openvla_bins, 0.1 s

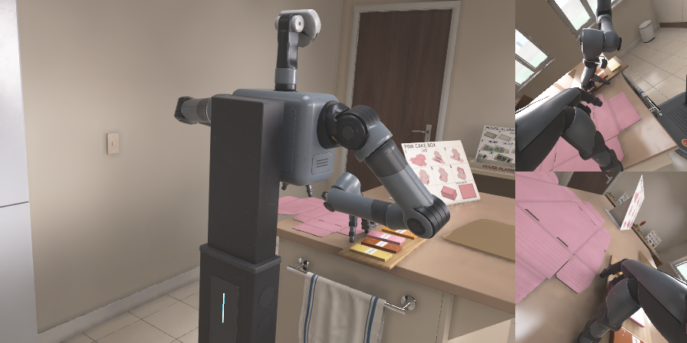R 362 220 1609, 8 99 14, 68 -15 72, 71, tips 19 -13 122, 29 105 123, 6 44 75, -13 40 67. L 150 68 1721, -6 98 21, -82 -16 54, 71, tips 17 13 122, 29 -105 123, 6 -44 75, -13 -41 67. Base. Camera 557, 5 -98 -22

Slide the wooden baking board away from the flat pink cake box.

132 128 125 128 128 128 183 128 128 128 128 128 129 128 128 128 128 128 128 128 128 128 128 128 128 189 128 128 128 128 128 128 128 128 128 128 128 128 128 128 128
